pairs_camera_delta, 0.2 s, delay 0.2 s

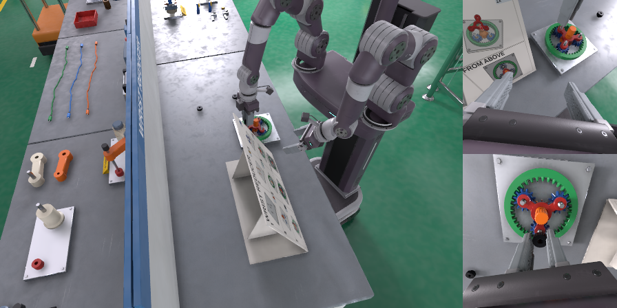R 68 -142 1264, 3 64 77, 45 68 -58, 25. L 229 -48 1137, -58 19 80, 50 -69 53, 90. Base. Camera 974, -4 -63 -77

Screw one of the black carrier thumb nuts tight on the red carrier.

R: position x=+1 y=+6 z=+8 grip=-25 | L: position x=+1 y=+0 z=+0
